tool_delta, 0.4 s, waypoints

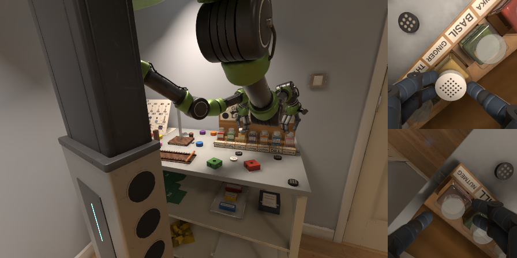R 521 346 947, 0 100 0, -90 0 -43, 51, tips 0 -35 146, 12 33 147, -12 34 147. L 277 360 1052, 1 100 0, -29 0 96, 36, tips 0 26 145, 12 -27 147, -12 -27 146. Base. Camera 478, -2 31 95, 100 6 0

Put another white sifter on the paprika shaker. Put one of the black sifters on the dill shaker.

R496510496500500501499t500501500i500500500m500499500 L511503474500500499510t500506500i500495500m500496500 B500500500
